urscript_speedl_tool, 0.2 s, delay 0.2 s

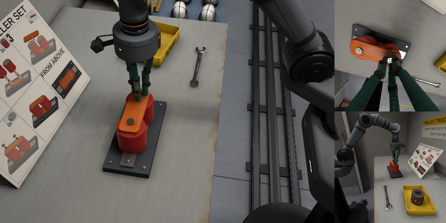R -67 633 659, 0 100 0, -78 0 63, 16. Base. Camera 757, 1 73 68, 100 -1 0

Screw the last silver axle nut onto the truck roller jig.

speedl(in_tool([0.000, 0.000, 0.000, 0.00, 0.01, 1.60]), a=5)
rq_move(203)
set_base([0.000, 0.000, 0.00])
